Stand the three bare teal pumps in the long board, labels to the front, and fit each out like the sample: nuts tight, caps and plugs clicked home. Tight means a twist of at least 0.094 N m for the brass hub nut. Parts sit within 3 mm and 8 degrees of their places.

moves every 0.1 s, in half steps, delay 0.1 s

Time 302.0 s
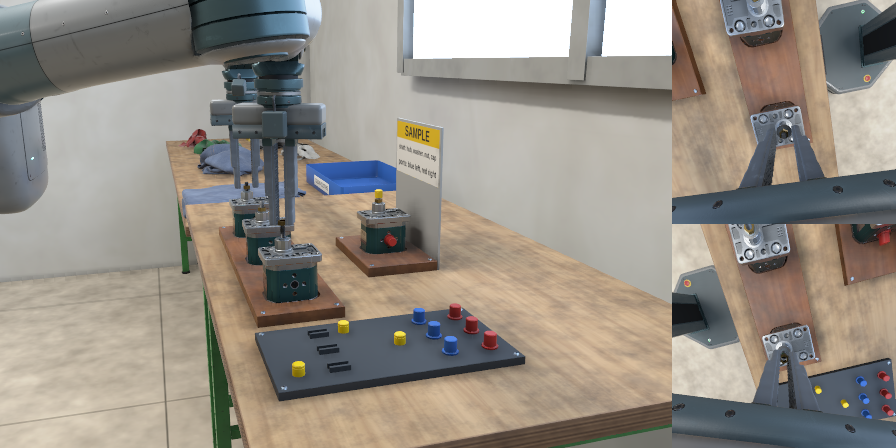C515 R479561483500600500599500487012e479489398 L454565575500600501402500478025e409489647

hold
hold
hold
R498506499e501498503 L498498499500546500475e499496502
R498512499 L498498499500592500500
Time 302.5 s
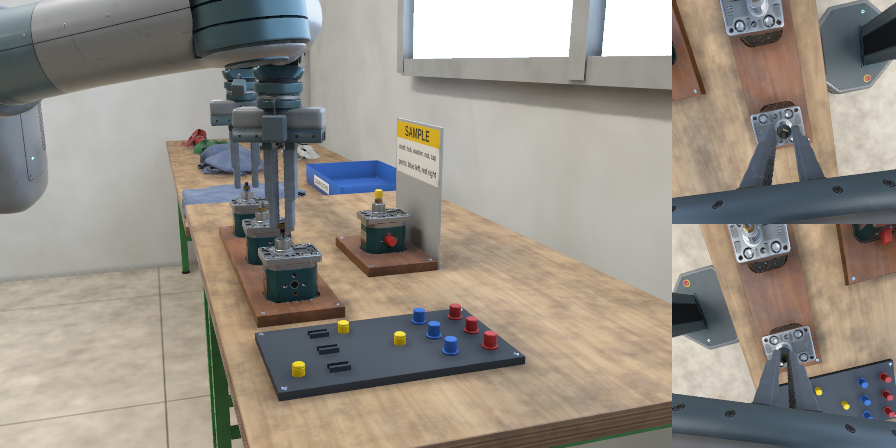C515 R479563483500600500599500487012e479489398 L454565575500600501402500482019e409489647

R498514499 L498498499500632500500
R498510499500508500500 L498498499500646500500
R498506499500546500500 L498498499500652500500e502512501
R498502499500592500500 L498498499498652499500
R498500499500628500500 L498498499498654499500
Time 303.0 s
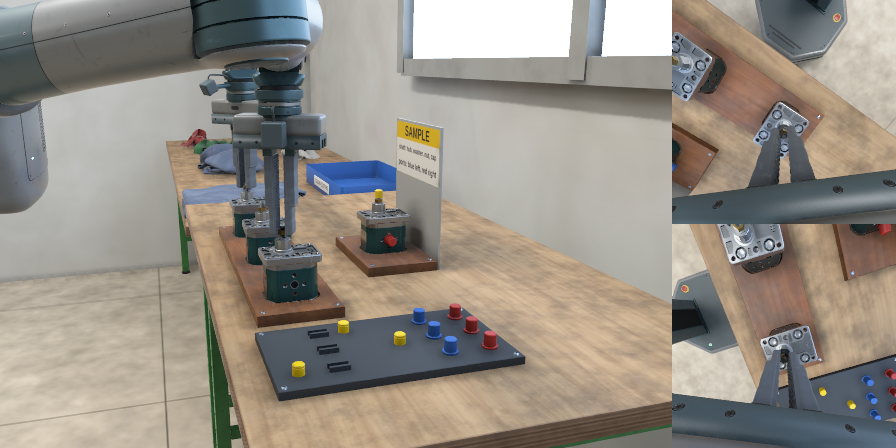C515 R479565483499600500597501476012e479489399 L454565575500600500421500561012e409490647

R498498499500644500500e501490503 L498498499500654500500e500512500
R498498499498650499500 L498498499500654500500
R498498499498652499500 L498498499500654500500e503506499
R498498499498654499500 L498498499500654500500
R498498499500654500500e499490502 L498498499500654500500
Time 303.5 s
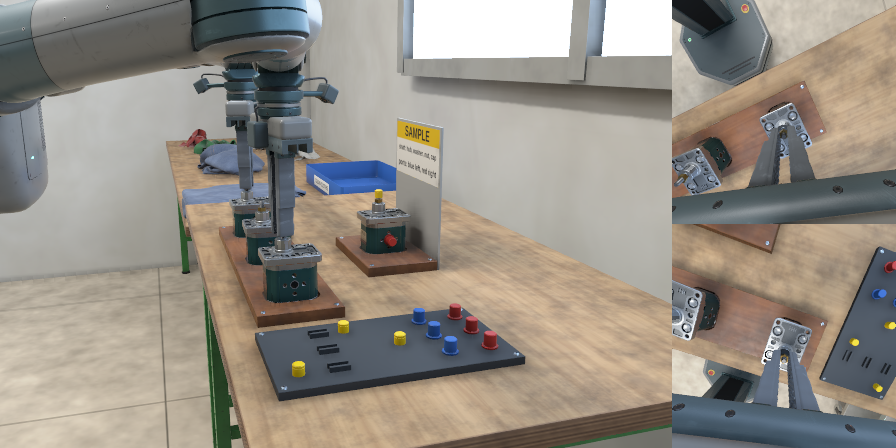C515 R479565483500600500535500406012e479488399 L454565575500600500513500599012e409492647

R498498499500654500500 L498498499500654500500
R498498499500654500500 L497498501500654500500e503512499
R498498499498652499500 L497498501500654500500
R498498499500652500500e500486504 L497498501500654500500e502506496
R498498499500654500500 L497498501500654500500
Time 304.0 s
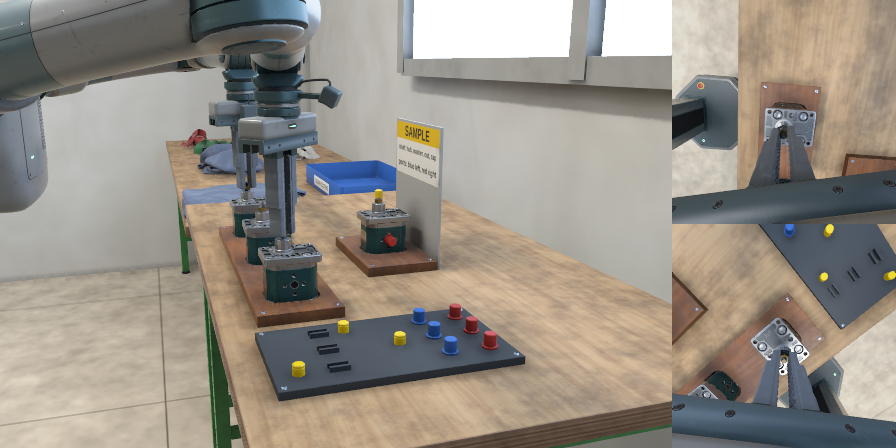C515 R479565483500600500437500423012e479486399 L454565575500600500592500539012e409494648

R498498499500654500500 L497498501502654501500
R498498499499654502500e501488507 L497498501502654501500e504508497
R498498499499654502500 L497498501502654501500
R498498499499654502500 L497498501502654501500
R498498499500654500500e499488506 L497498501502654501500e505506498
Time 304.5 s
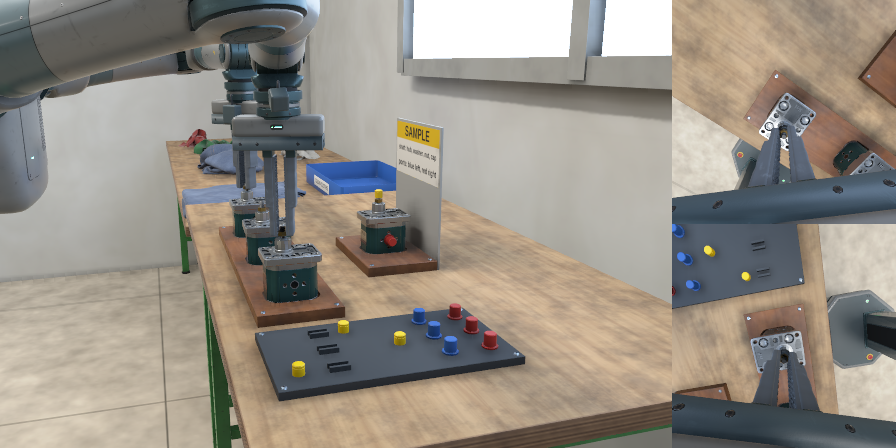C515 R479565483500600500401500516012e478483399 L454565575500600500580500440012e409495648

R498498499500652500500 L497498501502654501500
R498498499500652500500 L498498499500654500500
R498498499500654500500e499486506 L498498499500654500500e505506498
R498498499500654500500 L498498499500654500500
R498498499500654500500 L498498499501654498500
